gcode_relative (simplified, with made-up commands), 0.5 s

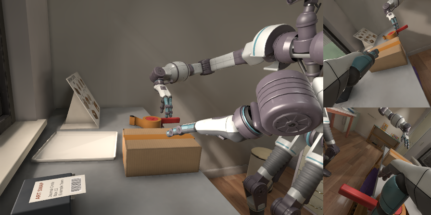R 576 -393 864, 0 12 -99, 2 99 12, 119, tips 22 -14 152, 30 130 153, 6 130 155. L 711 276 922, 6 -16 -99, -33 93 -17, 35, tips 72 -128 92, 38 -177 120, 6 -190 126. Base. Camera 971 653 1177, -32 -91 -25, -95 32 7

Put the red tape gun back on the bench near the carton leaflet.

T1 G91 G1 X70.3 Y16.6 Z21.3 A-6.3 B-0.2 C2.0 S119.0
T2 G91 G1 X0.0 Y0.0 Z0.0 A0.0 B0.0 C0.0 S35.0
